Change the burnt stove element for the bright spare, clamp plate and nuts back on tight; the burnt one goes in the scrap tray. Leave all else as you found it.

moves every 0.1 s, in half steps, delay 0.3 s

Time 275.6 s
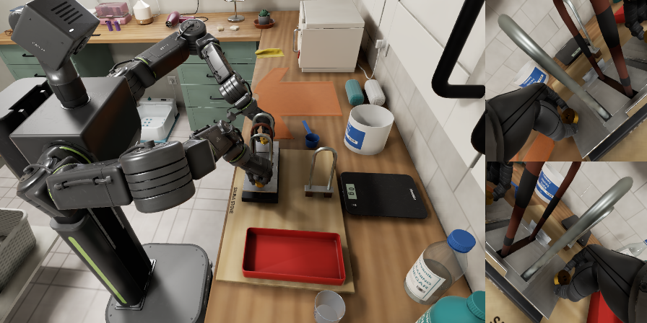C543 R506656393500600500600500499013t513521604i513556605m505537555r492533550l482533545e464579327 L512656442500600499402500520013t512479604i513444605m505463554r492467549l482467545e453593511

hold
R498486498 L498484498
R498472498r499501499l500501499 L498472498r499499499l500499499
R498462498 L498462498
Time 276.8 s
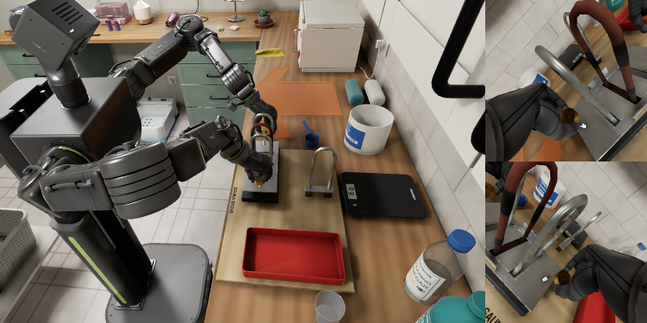C543 R505650385500600500600500506014t514521605i513556605m505538553r491536547l482535543e458576315 L515649442499600499405500531013t514479604i513443605m505462553r491465547l482465543e452590511

R495586478e515562485 L544502499500546498500
R495568490e515566489 L544508499500546498500
R498550496 L544516499500548498500
R498528498 L542534498500548498500
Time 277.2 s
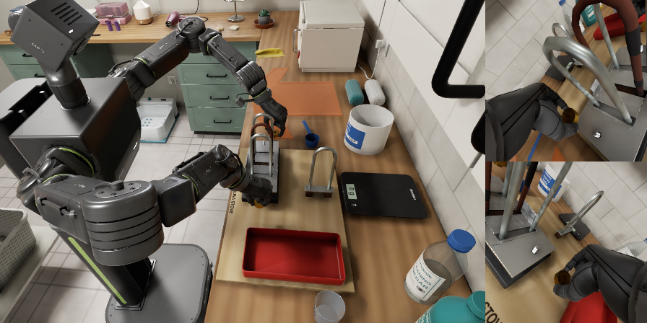C543 R504662375500600500599500513014t514521604i513556605m505538553r491537547l482535543e457585308 L523650442499600500417500555013t514479604i513443605m505462553r491464547l482464543e455592509

L542554496500546498500
R496502500 L538574496500542498500
L532584494500536498500
L520576497500524498500
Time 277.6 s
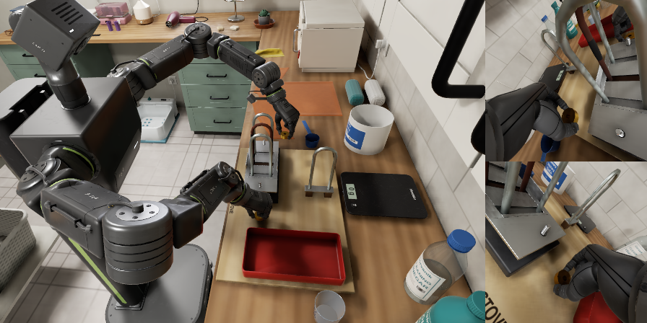C543 R504671374500600500599500513014t514521605i513556605m505538553r491537547l482535543e458592307 L531654441499600500436500576013t514479604i513443605m505462553r491464547l482464543e461599505

L508558498
L500532498
hold
hold
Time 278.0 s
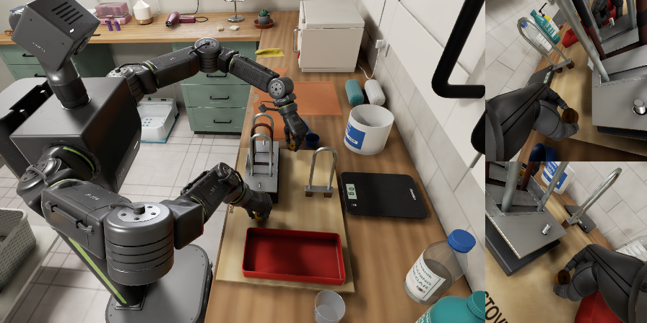C543 R504671374500600500599500513013t514521604i513556605m505538553r491537547l482535543e458592307 L536668441499600500452500588013t514479604i513443605m505462553r491464547l482464543e465609500

hold
hold
Lt500485496i502514496
L498498500500502500500
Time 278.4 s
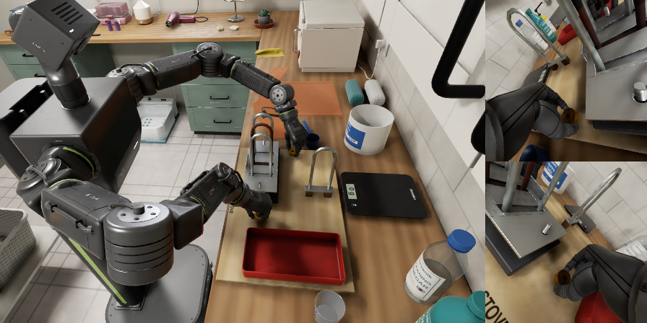C543 R504671374500600500599500513013t514521604i513556605m505538553r491537547l482535543e458592307 L536671441500600500452500588013t514479604i513443605m505462553r491464547l482464543e466610500

R500500500
hold
hold
hold
